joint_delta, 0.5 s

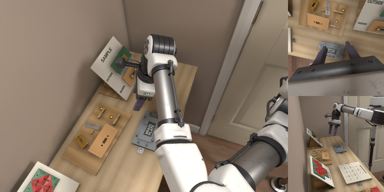R joints -58 98 74 127 -86 -97 95, 674 -22 149, 32 10 -94, 27 -96 -1, 60. Torso joints 565. Camera 520 345 715, 19 -55 -81, -97 -24 -6

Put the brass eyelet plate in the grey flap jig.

R522502579338597513444500
